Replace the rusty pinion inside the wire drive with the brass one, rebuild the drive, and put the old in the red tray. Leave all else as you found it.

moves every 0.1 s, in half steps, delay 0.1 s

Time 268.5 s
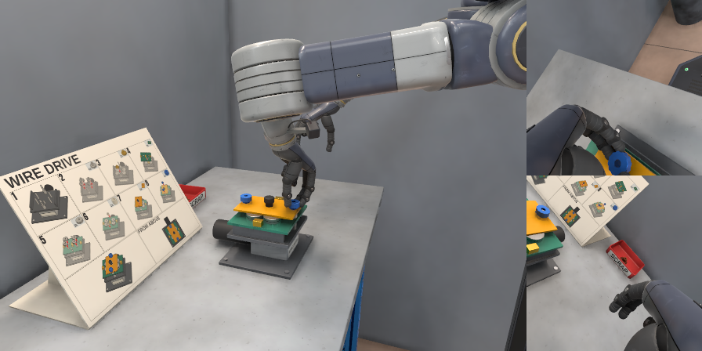C519 R535573521500600500400500501070t515505624i524589625m507589625r490540566l479539560e632497547 L517587456479597491411477461020t516471624i523435625m506436625r490457556l478458551e504514379

L504498493499618502500e506496569
L502498494497612500500e507486568
L504498495497574500500
L503498497
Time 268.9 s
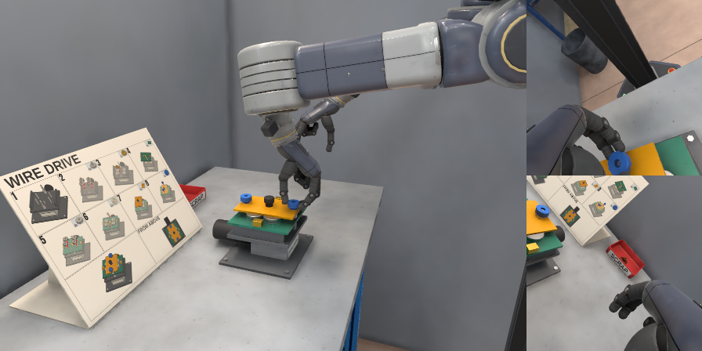C519 R535573521500600500400500501070t515505624i524589625m507589625r490540566l479539560e632498547 L517587456479597507407478529020t516471624i523435625m506436625r490457556l478458551e505513391

hold
hold
L504498498500502500500t500482494i499509497m499507497
Lt500493498i500503499m500503499
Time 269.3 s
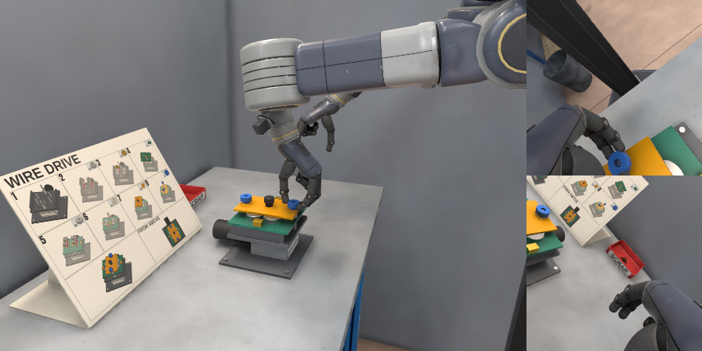C519 R535573521500600500400500501070t515505624i524589625m507589625r490540566l479539560e632497547 L517587456479597508409478534020t516471624i523435625m506436625r490457556l478458551e505513391

Lt500501500i500499500m500499500
L504498498499492502500t500502500i500498500m501498500
L503498500500450503500t499502500i500497500m500497500
L502498501502406501500e493508448
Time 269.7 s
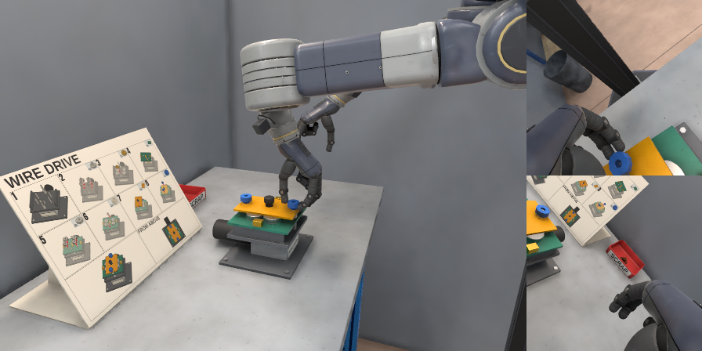C519 R536573521500600500400500501070t515505624i524589625m507589625r490540566l479539560e632497547 L518587456478597506407477528025t516474624i524434625m507435625r490457556l478458551e505514389

L500496500500386500500i500499500
L498496499500384500500e495498437
L499498502502386501500m500499500r500501502l500501501
L496498502502388501500r500503503l501502503e498482449
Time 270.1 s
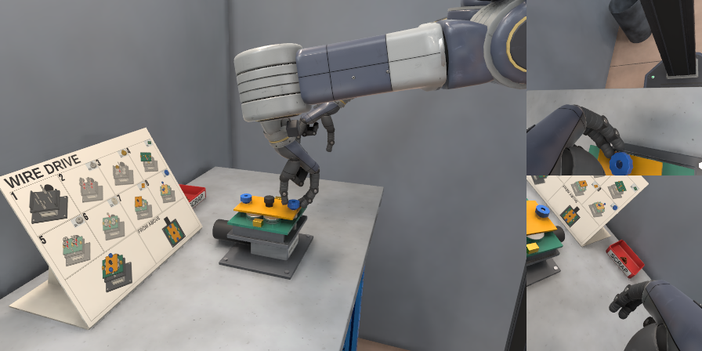C519 R535573521500600500400500501070t515505624i524589625m507589625r490540566l479539560e632498547 L517587456480597487417477449027t515475624i524432625m506433625r490457556l478458551e503514376

L497498500503398500500r500502506l500501502
L498498499503408500500l501502503e499472473
L498500499500412500500r500501503l501501505
L498500499500414500500r500500502e499486494
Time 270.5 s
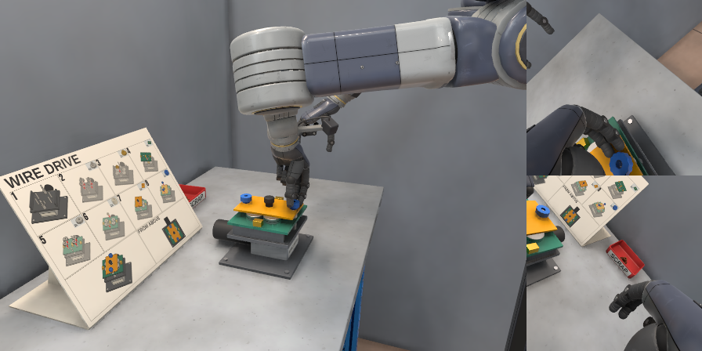C519 R536573521500600500400500501070t515505624i524589625m507589625r490540566l479539560e632497547 L517586456494597478475477406028t515475624i524432625m506432625r490460562l478461555e503507370

L498498499500414500500r500500502
L498498496500412500500r500500502l500500502
L498498496502408501500r500500502
L500500497502404501500e499520520
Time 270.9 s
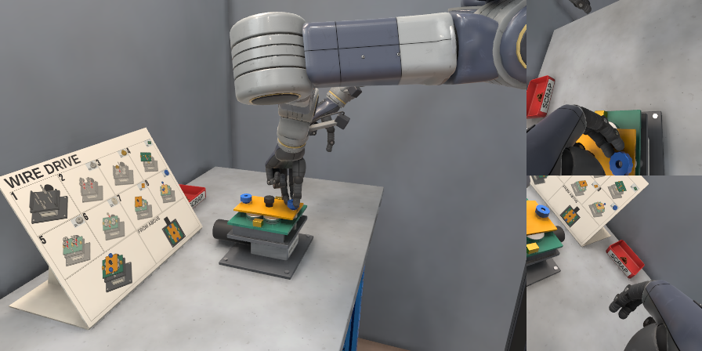C519 R535573521500600500400500501070t515505624i524589625m507589625r490540566l479539560e632497547 L517586456509597478538477411028t515475624i524432625m506432625r490460565l479461559e503508370

L498500496500396500500
L497500495500388500500r500500501e504532549
L497500495500384500500e506530559
L496502492500382500500m500498501
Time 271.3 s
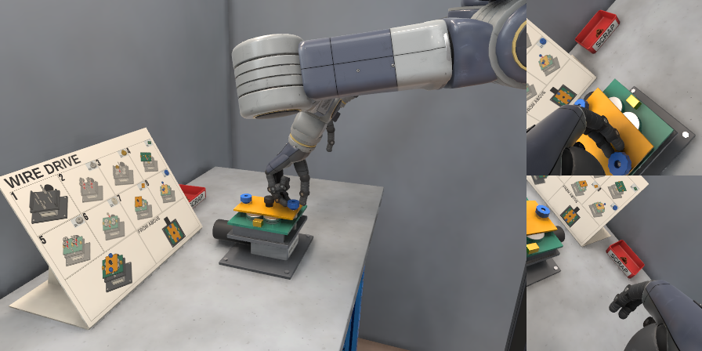C519 R536573521500600500400500501070t515505624i524589625m507589625r490540566l479539560e632497547 L516586456522597495594478475027t515475624i524432625m506432625r490460566l479461559e504514380

L502502491500382500500e513538560
L505502491498382499500e517538558
L505500491498382499500e521542550
L506502492498392499500e521540540
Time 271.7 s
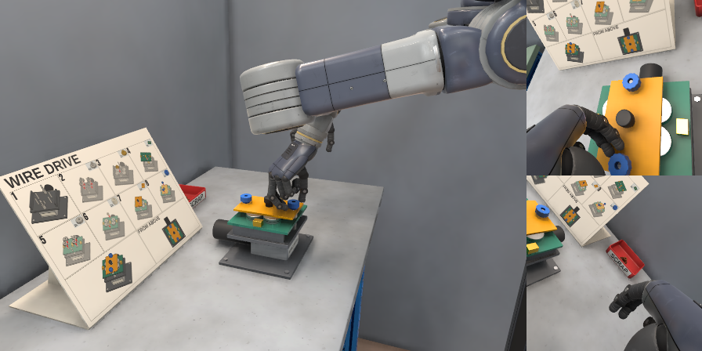C519 R535573521500600500400500501070t515505624i524589625m507589625r490540566l479539560e632497548 L516587456519597512584477549028t515475624i524432625m507431626r490460566l479461559e507524391

L504502495497434500500e512522523
L503500497500476500500
L503500497500496500500
hold
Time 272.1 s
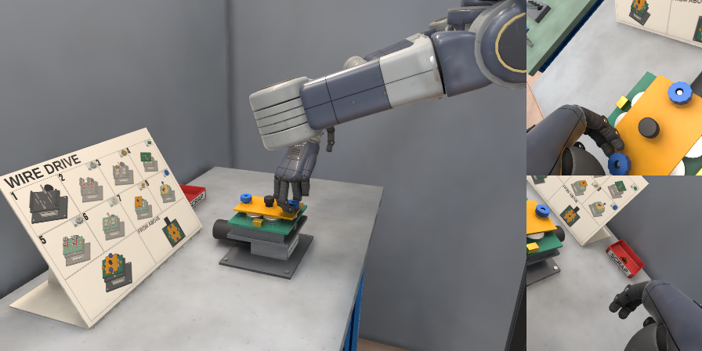C519 R535573521500600500400500501070t515505624i524589625m507589625r490540566l479539560e632497548 L517587456513597518557478579028t515475624i524432625m507431626r490460566l479461559e509527394

Lt500496500i500504500m500505499
L501498498t500495500m500506499
Lt500495500i500504500m500506500
L500498497t500499500i499500500m500501500
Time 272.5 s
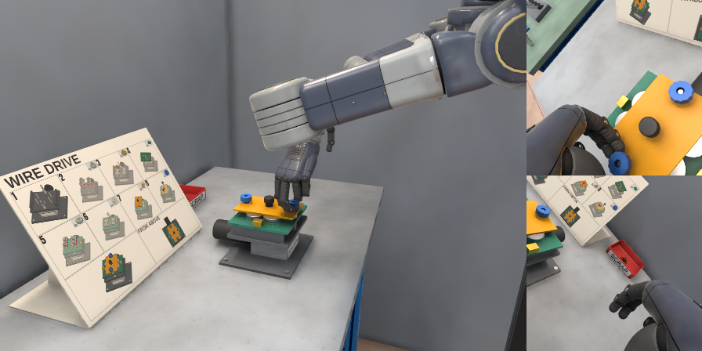C519 R536573521500600500400500501070t515505624i524589625m507589625r490540566l479539560e632497547 L517587456513598518557478579023t515473625i524435625m507435626r490460566l479461559e509527394

Lt501491498i499504499m499504498r500500499l500500499
Lt502482494i499507497m499508496r500500497l500500497
L501500498500508500500t502476492i499511497m499511495l501500497
L498498499500550500500r500500497
L497498500501592498500m500511496r500500497l501499498e483468468
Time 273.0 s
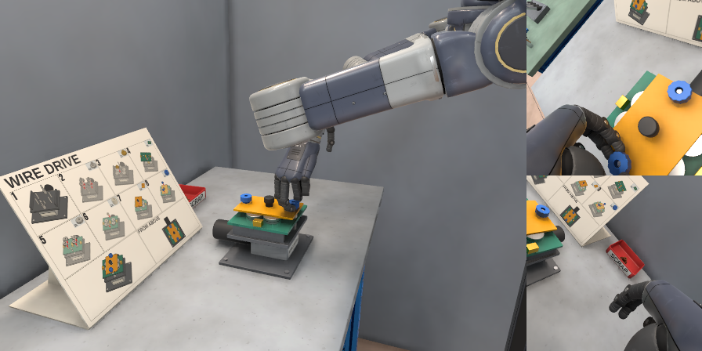C519 R536573521500600500400500501070t515505624i524589625m507589625r490540566l479539560e632497547 L517587456516598515569478569019t516471624i524437625m506436625r490460563l479461557e508525393

L497498500501612498500t501481494i499508498m500509497r500500497l501499498e479456457
L499498502502616501500t500484495i499506498m500508497r500500497l500500498
L500498503502616501500t500483495r500500497l500500498e485458446
L500498503500616500500t500480494i499507498m500509497l500500498
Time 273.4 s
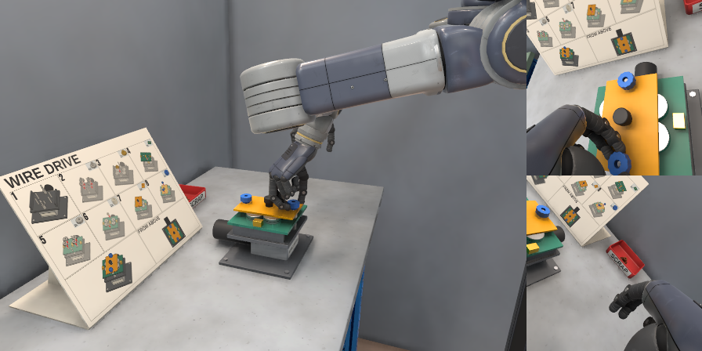C519 R536573521500600500400500501070t515505624i524589625m507589625r490540566l479539560e632497547 L517587456522598498597478491020t516471624i524437625m506436625r490460559l479460554e504516382

L502498501500616500500t501478492i499508497m500510496r500499498l500499498e493464442
L503498503501614498500t501477492i498509497
L504500501501608498500t500477492r500499499l500499499e498462465
L504498501501598498500r500499499l500499499e498458480
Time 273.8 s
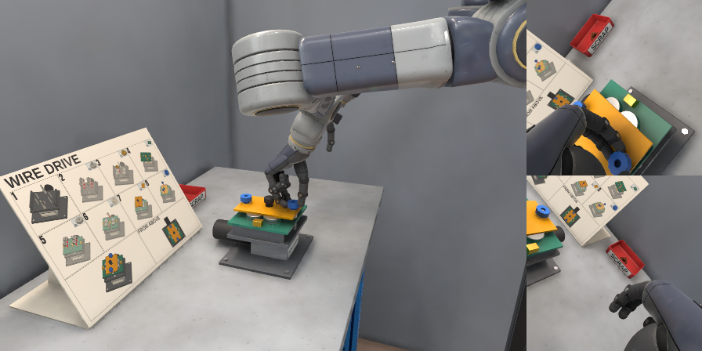C519 R535573521500600500400500501070t515505624i524589625m507589625r490540566l479539560e632497548 L517587456513597481557477421019t517471624i523436625m506436625r490459557l479459552e503508372

L504498501500590500500
L503498500501586498500
L504498498501584498500t499478492r499499499
L504498498500584500500
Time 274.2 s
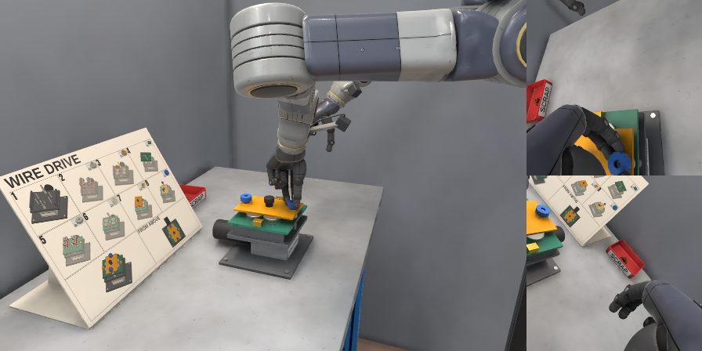C519 R536573521500600500400500501070t515505624i524589625m507589625r490540566l479539560e632497548 L517587456498597477495477403019t517471624i523437625m506436625r490458557l478458551e503506370

L504498498498586499500e501528511
L504498498498588499500
L505498497500598500500
L505498497500608500500t498478492r500499499
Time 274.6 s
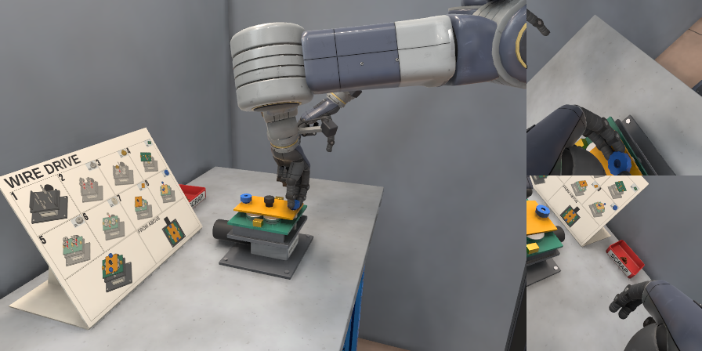C519 R535573521500600500400500501070t515505624i524589625m507589625r490540566l479539560e632497547 L517587456486597482442477422019t517471624i523436625m506436625r490458556l478458551e503512373

L504498495498614499500e503518559
L505498494498616499500
L504498493498616499500e506498569
L502498494497612500500e507488568
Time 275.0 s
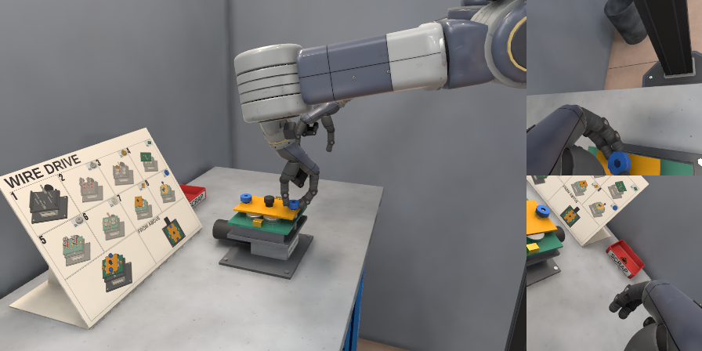C519 R535573521500600500400500501070t515505624i524589625m507589625r490540566l479539560e632497547 L517587456477597499403477493019t516471624i523436625m506436625r490457556l478458551e504514385

L504498495497574500500t498478493m500511496
hold
hold
hold
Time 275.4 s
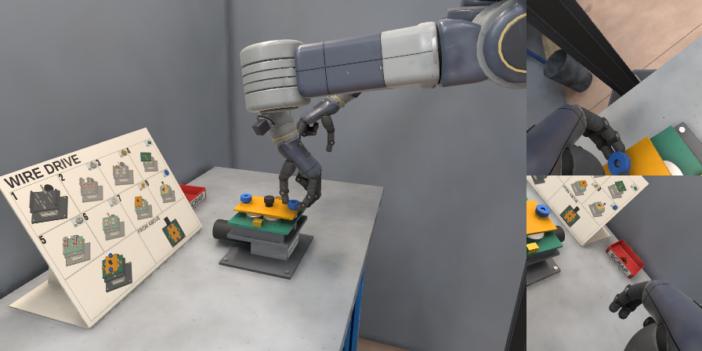C519 R535573521500600500400500501070t515505624i524589625m507589625r490540566l479539560e632497547 L517587456479597508409478534020t515471624i523436625m506436625r490457556l478458551e505513391

L504498498499502502500t499488497i500505499m500506498
Lt500499500i500501500m500501500
Lt500501500i500498500m500499500
L501498498500492500500t500502500i499497500m500497500
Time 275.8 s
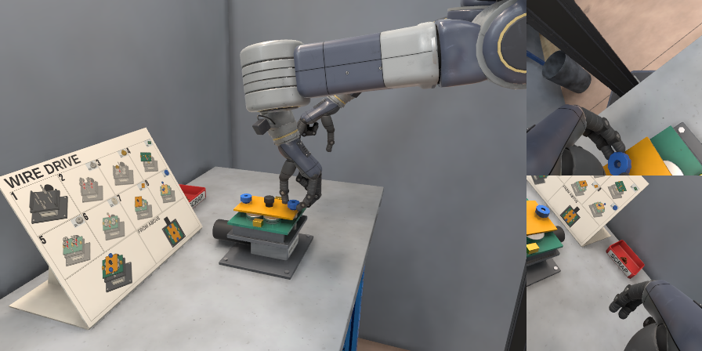C519 R535573521500600500400500501070t515505624i524589625m507589625r490540566l479539560e632497547 L517587456479597508409477535022t516473625i524436625m506435625r490457556l478458551e505513391

L503498500500450500500t500501499i500497500m500497500e496504476
L502498501502406501500i500498500
L499498502502386501500e494506438
L500498500500384500500i500501500
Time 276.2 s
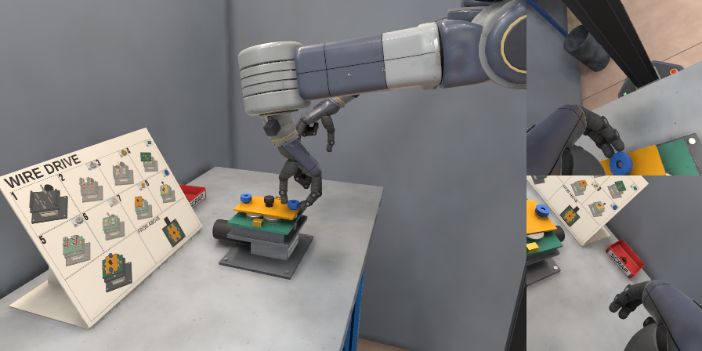C519 R536573521500600500400500501070t515505624i524589625m507589625r490540566l479539560e632497547 L517587456477597497403477489027t516475624i523433625m506432625r490457556l478458551e504514382

L500498500501386498500e497490441
L499498502503388500500t500501500i500501500r500501504l500501503
L497498500502396501500i500499500r500501503
L498498499500406500500l500501503e497468475
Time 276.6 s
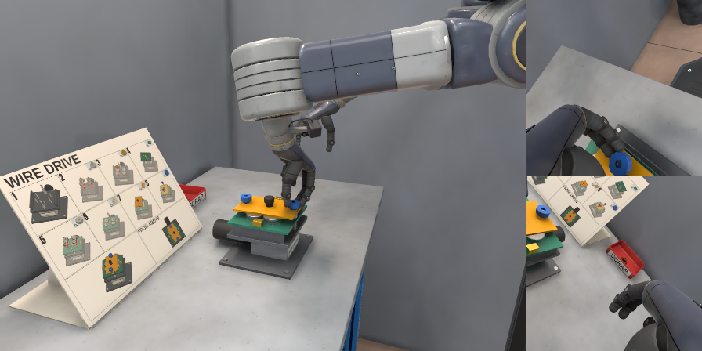C519 R536573521500600500400500501070t515505624i524589625m507589625r490540566l479539560e632497547 L517587456489597480453477415027t516475624i523434625m506432625r490458558l478459553e503511371

L498498499500410500500r500500502l500500503
L498498499502412501500i500499500e500490490
L498498499502414501500r500500502
L497500497501412498500r500500502l500500502
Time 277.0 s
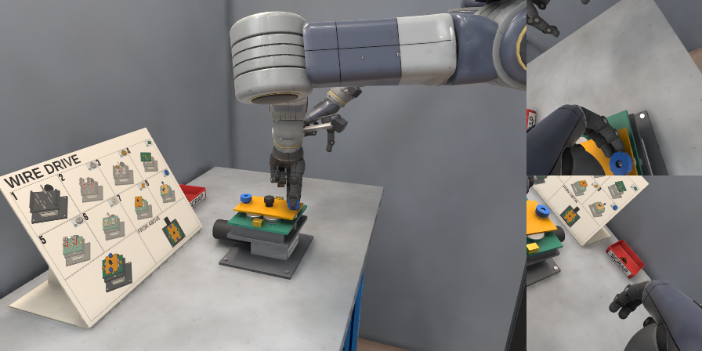C519 R535573521500600500400500501070t515505624i524589625m507589625r490540566l479539560e632497547 L517587456501597477508477403028t516475624i523432625m506432625r490458560l478459556e503508369

L498500496500408500500t499500500e499508517
L498498496500404500500r500500502
L498500496500396500500r500500502l501500501e501526537
L498500496500386500500r500500502
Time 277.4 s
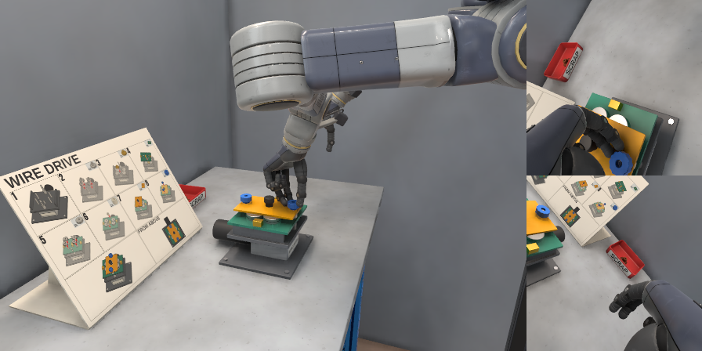C519 R535573521500600500400500501070t515505624i524589625m507589625r490540566l479539560e632497547 L517587456518597486576477439028t515475624i523432625m506433625r490458563l478460558e503512374

L496500492499382502500e508536560
L498502490499382502500m500498500r500501501l500501501e510536560
L501502493500382500500r500501501e515538561
L504502493498382499500
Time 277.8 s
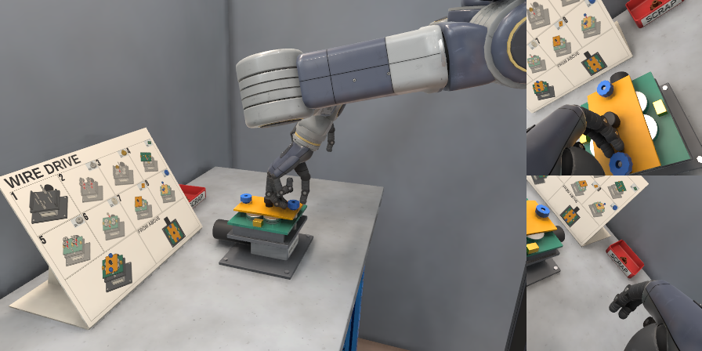C519 R535573521500600500400500501070t515505624i524589625m507589625r490540566l479539560e632497548 L516587456522598503597478510028t515475624i523432625m506432625r490459565l478460559e505520386

L506502492498384499500r500501501l501501501e520542548
L506502492498396499500e520534539
L505500494500438500500e512520523
L503500497500480500500
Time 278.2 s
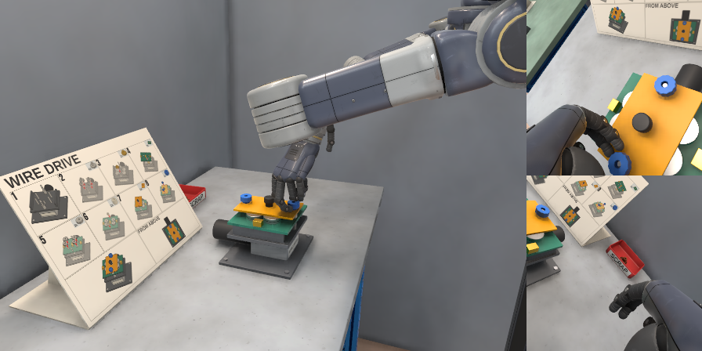C519 R536573521500600500400500501070t515505624i524589625m507589625r490540566l479539560e632497548 L517587456513597518558478578028t515475624i523432625m506432625r490460566l479461560e509527393

hold
L503500497500500500500
hold
L501498498
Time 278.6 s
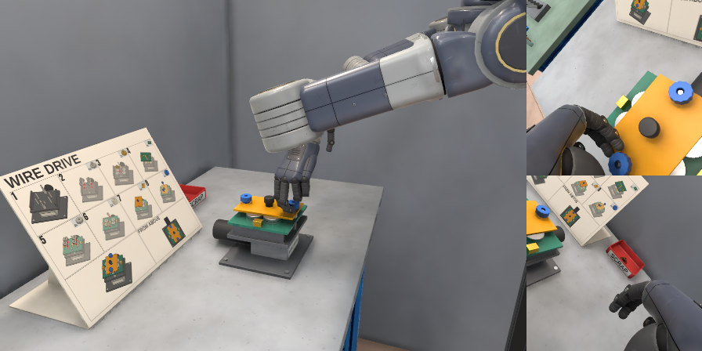C519 R535573521500600500400500501070t515505624i524589625m507589625r490540566l479539560e632497548 L517587455513597518557478579028t515475624i523432625m506432625r490460566l479461560e509527394

Lt500496500i500504500m500504500
hold
Lt500499500i500504500m500504500
Lt500501500i500499500m500505500
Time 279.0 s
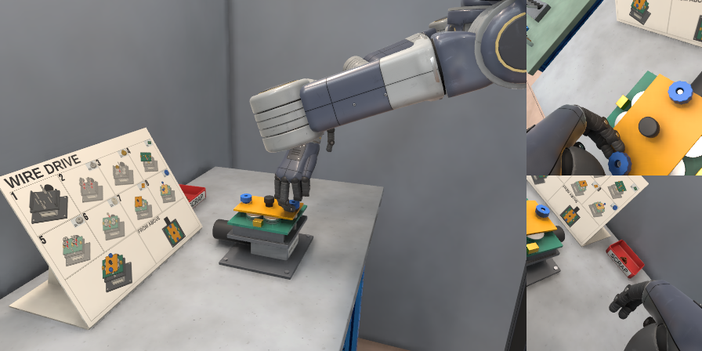C519 R535573521500600500400500501070t515505624i524589625m507589625r490540566l479539560e632497548 L517587455513598518557478579024t514475624i523435625m506436626r490460566l479461560e509527394

Lt501495499i500501499m500502499
Lt502485497i499506499m500504498r500499498l500500498
L501498498500512500500t502482495i499507498m500506497r500500497l501500497
L498498499500554500500t501486497i499505499m500505498r500500497
L496500502500596500500t501485496i499507498m499506497r500500497l501499497e481464469
L496500502500612500500t501486496r500500497
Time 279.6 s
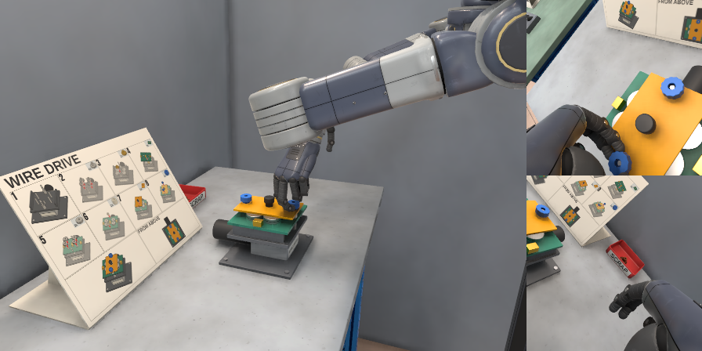C519 R536573521500600500400500501070t515505624i524589625m507589625r490540566l479539560e632497548 L517587456518597514577478560021t515472624i523435625m506436625r490460563l479461557e507523390

L497500503500616500500t501485496i499508498m500507498r500500497l500500498e481458448
L497498503500616500500t502482494i499509497m500507497r500500497l500500498
L500498503500616500500t502480493i499510497m500508497l500500498e488462441
L502500504501616498500t502478493r500499497l500499498e491462441
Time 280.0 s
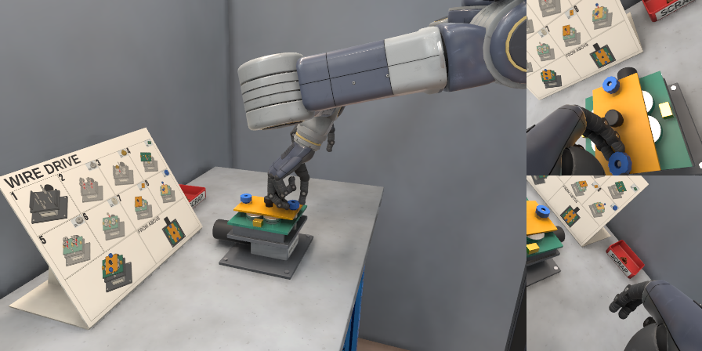C519 R536573521500600500400500501070t515505624i524589625m507589625r490540566l479539560e632497548 L517587456522597494595477479020t515472624i523436625m506437624r490460559l479461554e504515379

L503498503501614498500l500499498
L504498501503606500500e498460465
L504500501501598498500t501479493r499499499l500499499
L504500501500590500500e499476489
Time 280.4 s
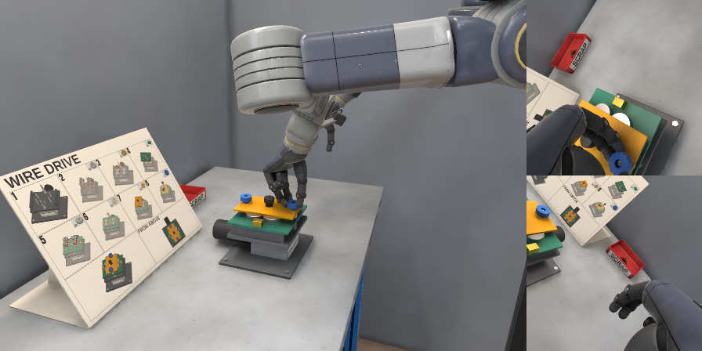C519 R535573521500600500400500501070t515505624i524589625m507589625r490540566l479539560e632497548 L517587456511597480548477415020t516471624i523436625m506437625r490459557l479460552e503507371

L506498499501586498500
L506498499501584498500r500498499l500499499
L506500499500584500500
L505498497500586500500e501526511
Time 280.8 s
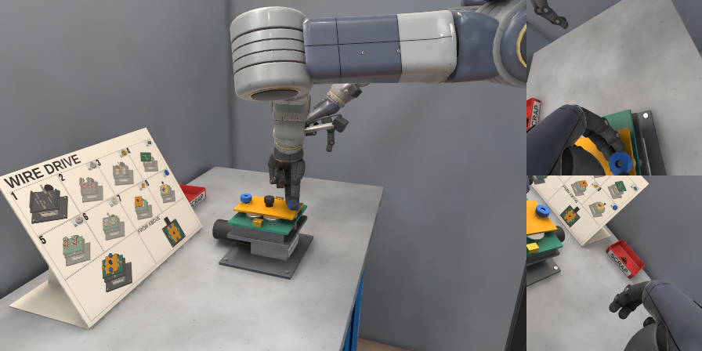C519 R535573521500600500400500501070t515505624i524589625m507589625r490540566l479539560e632497548 L517587456495597477479477405020t515471624i523436625m506437625r490457556l478458551e503508370

L505498497500590500500
L505500497500600500500e502528533
L507500495500608500500
L505498494500614500500t500480494e503512557
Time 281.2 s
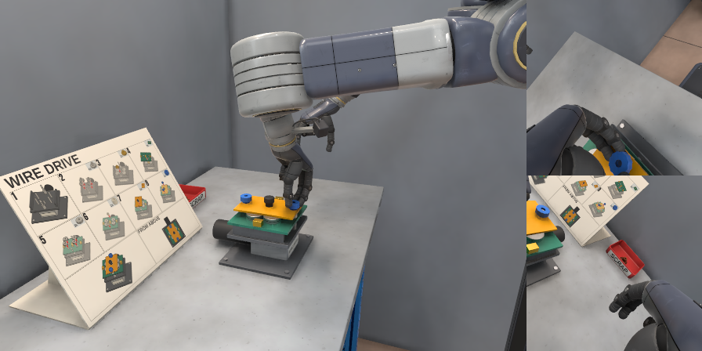C519 R535573521500600500400500501070t515505624i524589625m507589625r490540566l479539560e632497547 L517587456482597485426477437020t515471624i523436625m506437625r490457556l478458551e503513377

L504498493500616500500e503500562
L504500493500616500500e506496569
L501498493500610500500e508494563
L502498494500568500500
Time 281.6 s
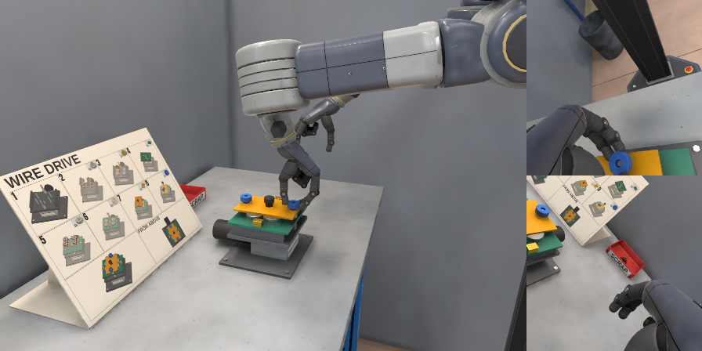C519 R535573521500600500400500501070t515505624i524589625m507589625r490540566l479539560e632497547 L517587456478597504404477516020t515471624i523436625m506437625r490457556l478458551e505513390

L501498496500524500500
hold
hold
Lt500485496i499508498m500506498
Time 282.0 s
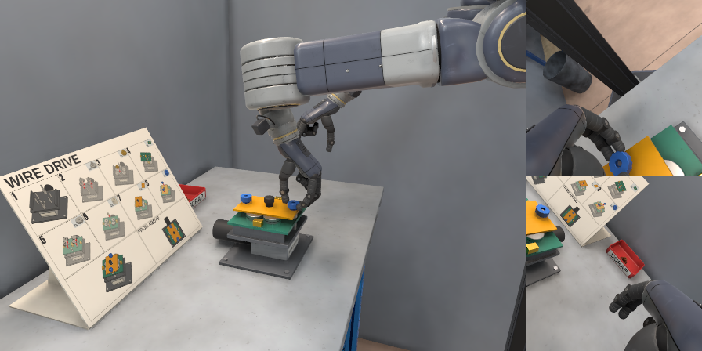C519 R535573521500600500400500501070t515505624i524589625m507589625r490540566l479539560e632497547 L517587456479597508409478535020t515471624i523436625m506437625r490457556l478458551e505513391

L503498497499500502500t500495498i500503499m500502499
Lt500501500i500499500m500499500
L501498498500492500500t500502500i500498500m500498500
L501498498500450500500t500502500i500497500m500497500e496502473
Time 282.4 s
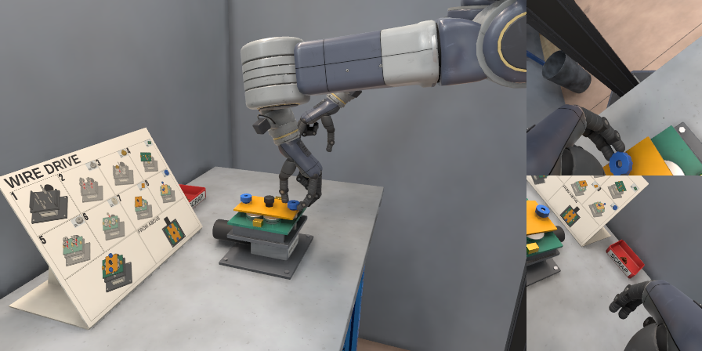C519 R536573521500600500400500501070t515505624i524589625m507589625r490540566l479539560e632497547 L517587456479597507408478533023t515474624i524434625m506435625r490457556l478458551e505513391

L502498501502406501500
L499498502502388501500i500499500e492502440
L499498502502386501500m500499500r500502502l501501502
L499498502500386500500m500499500r500501504l500501503e497492441
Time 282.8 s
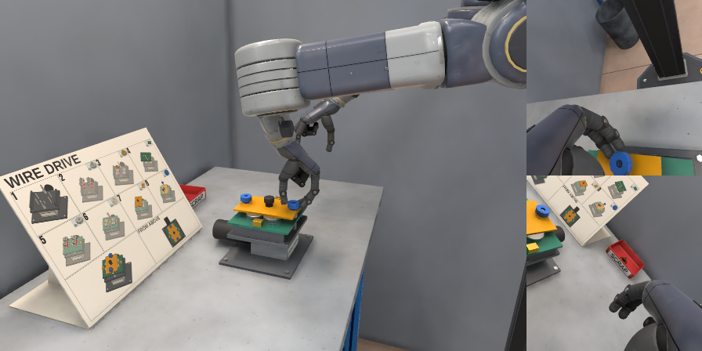C519 R535573521500600500400500501070t515505624i524589625m507589625r490540566l479539560e632497547 L517587456479597490412476459027t515475624i524433625m506433625r490457556l478458551e503513379

L499498502501388498500i500499500m500499500r500502507l501502506
L497498500503398500500l500501503e499474460
L498498499502406501500m500499500r500500504
L498498499500412500500r500500502l500500502
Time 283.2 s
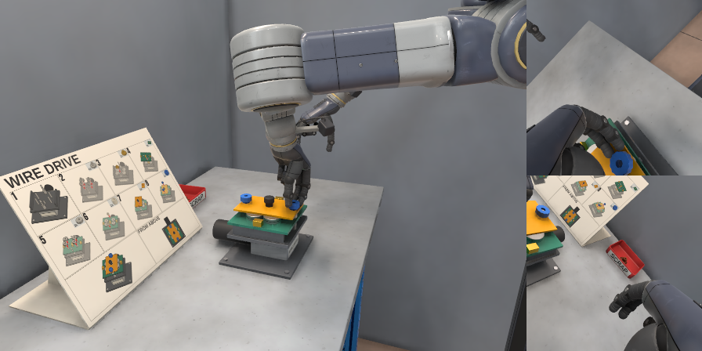C519 R536573521500600500400500501070t515505624i524589625m507589625r490540566l479539560e632497547 L517587456494597478475477406028t515475624i524432625m506432625r490459563l478460556e503507371

L498498499500414500500r500500502
L498498499502416501500
L498498499502416501500r500500502l500500502
L500500497501412498500r500501501
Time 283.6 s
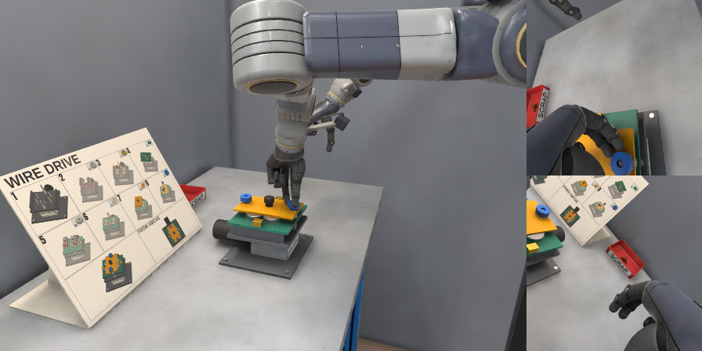C519 R535573521500600500400500501070t515505624i524589625m507589625r490540566l479539560e632497548 L517586456508597479536477410028t515475624i524432625m506432625r490459566l478460559e503504371

L498500496501410498500l501500501
L497500495500400500500l501501501
L498500496499390502500e500528547
L497500495499384502500
